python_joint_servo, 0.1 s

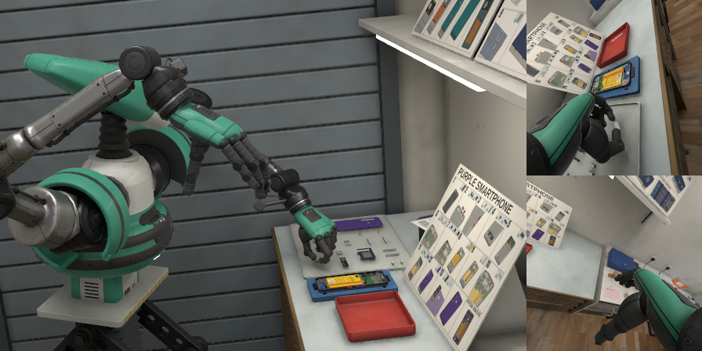R joints 20 118 20 94 -65 83 -167, 415 -413 1301, 0 0 -100, 100 0 0, 96, tips 15 -12 123, 21 106 124, 4 106 125, -13 107 122, -28 104 102. L joints 32 106 -54 127 90 -22 -17, 383 344 873, 7 8 -99, -78 62 -1, 8, tips 18 -30 107, 18 -61 108, 7 -44 67, -10 -41 60, -21 -40 54. Torso joints 256. Base. Camera 797 -1554 1650, -26 93 -27, 96 25 -9
right.servo_j([0.349, 2.052, 0.356, 1.641, -1.136, 1.455, -2.914])
right.gripper.move(0.096)
right.move_thumb(0.015, -0.012, 0.123)
right.move_index(0.021, 0.106, 0.124)
right.move_middle(0.004, 0.106, 0.125)
right.move_ring(-0.013, 0.107, 0.122)
right.move_little(-0.028, 0.104, 0.102)
left.servo_j([0.564, 1.852, -0.942, 2.216, 1.576, -0.385, -0.297])
left.gripper.move(0.008)
left.move_thumb(0.018, -0.030, 0.107)
left.move_index(0.018, -0.061, 0.108)
left.move_middle(0.007, -0.044, 0.067)
left.move_ring(-0.010, -0.041, 0.060)
left.move_little(-0.021, -0.040, 0.054)
torso.move(0.256)
base.move(0.000, 0.000, 0.000)

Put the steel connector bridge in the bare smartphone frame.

left.servo_j([0.555, 1.874, -0.960, 2.275, 1.242, -0.338, -0.106])
left.gripper.move(0.005)
left.move_thumb(0.018, -0.032, 0.105)
left.move_index(0.019, -0.058, 0.107)
